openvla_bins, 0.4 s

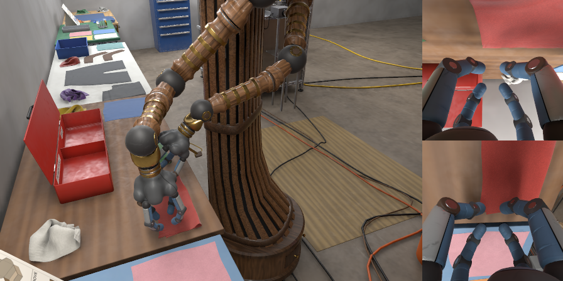R -141 236 958, 13 83 54, 92 10 -39, 43, tips 0 -32 179, 32 0 179, 0 31 179, -32 0 179. L -212 111 1132, -64 76 13, 74 65 -17, 43, tips 0 32 179, 31 0 179, 0 -31 179, -31 0 179. Base. Camera 1599, -3 -86 -51

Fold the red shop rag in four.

128 106 115 126 125 133 73 128 124 128 131 128 128 128 132 128 124 128 128 154 98 125 123 122 138 73 128 131 128 131 128 128 128 124 128 125 128 128 128 128 128
